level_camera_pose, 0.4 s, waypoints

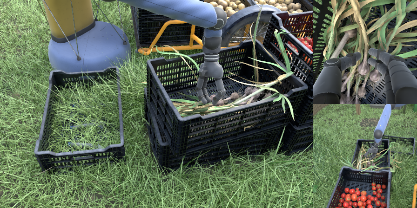R 259 886 913, 6 91 -42, -69 34 64, 19, tips 0 -22 176, 15 20 178, -15 20 178. Camera 1251, 1 71 71, 100 -2 0
R565722478506591458431534564019t500500500i500500500m500500500

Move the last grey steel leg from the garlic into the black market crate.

R565726477506591458431535564019
